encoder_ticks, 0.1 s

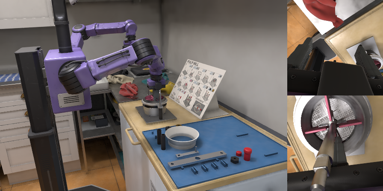R joints 111 12 61 86 96 74 -46, 504 15 108, 0 10 -99, 100 -1 0, 3. L joints 158 60 32 99 82 112 -148, 470 381 292, 0 0 -100, 71 -70 0, 94. Torso joints 688. Base. Camera 64 -1195 567, 27 91 -32, 95 -30 -5
3307,2181,2737,3032,3138,2885,1524,3,3843,2731,2409,3176,2980,3318,367,94,688,0,0,2048

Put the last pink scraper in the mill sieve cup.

3297,2179,2733,3032,3132,2873,1531,0,3843,2731,2408,3177,2980,3318,367,94,688,0,0,2048
